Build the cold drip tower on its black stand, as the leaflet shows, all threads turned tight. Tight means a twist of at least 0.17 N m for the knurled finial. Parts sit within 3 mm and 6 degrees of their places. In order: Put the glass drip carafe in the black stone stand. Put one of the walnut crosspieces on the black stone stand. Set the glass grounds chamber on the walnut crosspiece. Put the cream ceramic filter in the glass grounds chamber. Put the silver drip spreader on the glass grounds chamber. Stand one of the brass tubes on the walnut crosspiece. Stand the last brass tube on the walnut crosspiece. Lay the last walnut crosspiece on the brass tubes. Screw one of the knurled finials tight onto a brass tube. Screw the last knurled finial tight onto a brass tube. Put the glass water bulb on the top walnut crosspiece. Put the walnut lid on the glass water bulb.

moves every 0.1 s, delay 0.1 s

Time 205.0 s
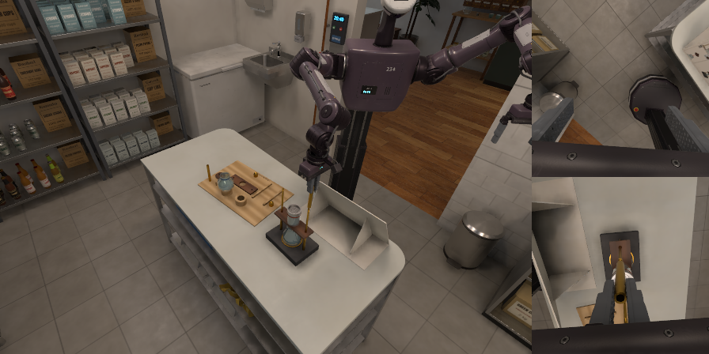C540 R543678445499600500422500437013e538594520 L713642465500600500401500511110e726567540

hold
hold
R500501502
R500504502499500499500
R500506502
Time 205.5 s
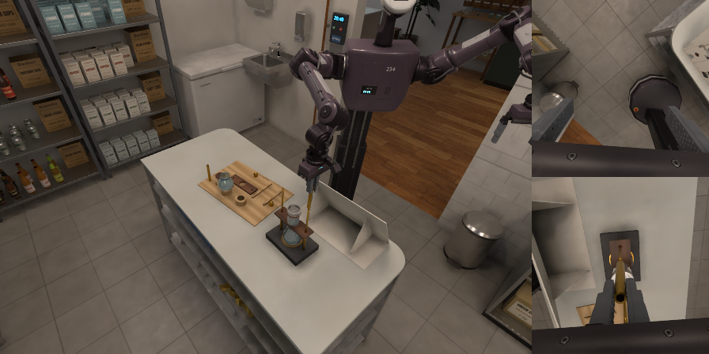C540 R543679446499600500422500437013e538594521 L713642465500600500401500511110e726567540

R499508503
R500511503
R500511503
R499507502
R497501500
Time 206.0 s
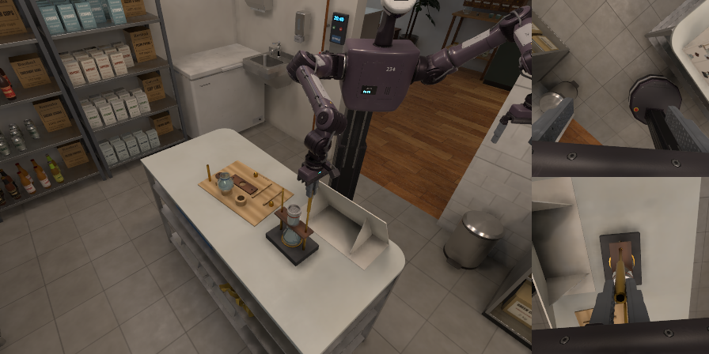C540 R543684446500600499422500437013e536597521 L713642465500600500401500511110e726567540

R496501499
R497502500500500500500
R499503501
R500505503
R501505503
